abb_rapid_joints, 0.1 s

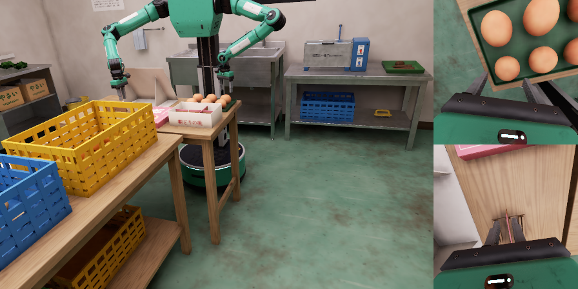R joints 60 48 -89 84 -107 66 129, 592 -326 912, 0 3 -100, 100 1 0, 27. L joints 66 58 -125 128 39 -59 65, 296 269 899, 1 0 -100, -41 -91 0, 80. Torso joints 850. Base. Camera 2125 919 1435, -84 -34 -43, -35 94 -7
T_ROB_R: MoveAbsJ [60.4,48.2,-89.1,84.4,-107.2,65.9,128.5], vmax, fine, tool0;
T_ROB_R: g_MoveTo 27.0;
T_ROB_L: MoveAbsJ [66.2,58.2,-125.2,127.9,39.2,-59.4,64.8], vmax, fine, tool0;
T_ROB_L: g_MoveTo 80.2;
Set_torso [849.8];
Set_base [0.0,0.0,0.0];

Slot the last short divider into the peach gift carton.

T_ROB_R: MoveAbsJ [60.3,50.5,-89.5,83.1,-106.9,65.5,125.4], vmax, fine, tool0;
T_ROB_L: MoveAbsJ [66.3,58.1,-125.1,127.8,39.3,-59.3,64.8], vmax, fine, tool0;
